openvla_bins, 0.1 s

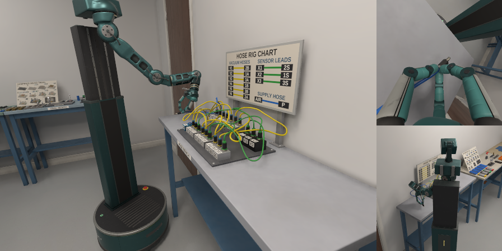R -37 -98 1279, -51 82 26, -43 -50 75, 5, tips 0 -11 151, 8 5 149, -10 6 152. Base. Camera 1230, -6 -95 -30

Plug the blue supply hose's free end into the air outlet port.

128 127 127 130 126 121 0 128 128 128 128 128 128 128 128 128 128 128 128
